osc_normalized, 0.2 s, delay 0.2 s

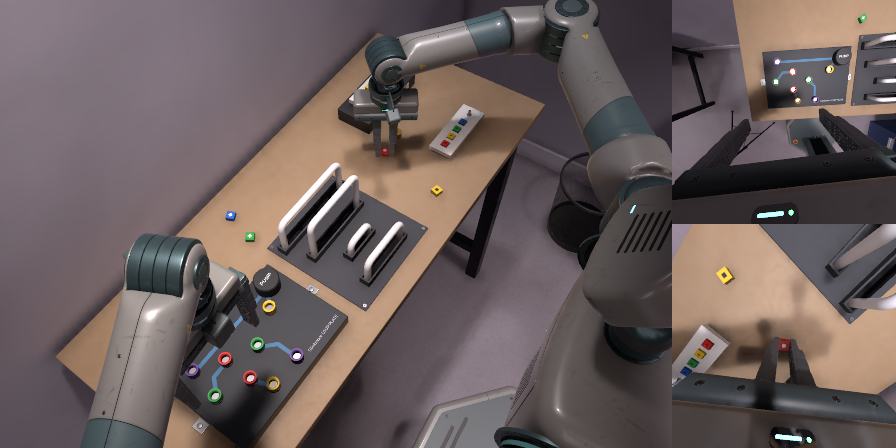R 587 -381 28, 0 0 -100, 87 50 0, 18. L 512 237 265, 0 0 -100, 0 -100 0, 128. Base. Camera 179 386 1065, 32 -44 -84, -85 -52 -6

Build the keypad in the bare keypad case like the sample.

[-0.129, -0.105, 0.038, -0.003, 0.001, -0.221, 1.00, 0.000, 0.000, 0.000, 0.000, 0.000, 0.000, -1.00, 0.000, 0.000, 0.000]
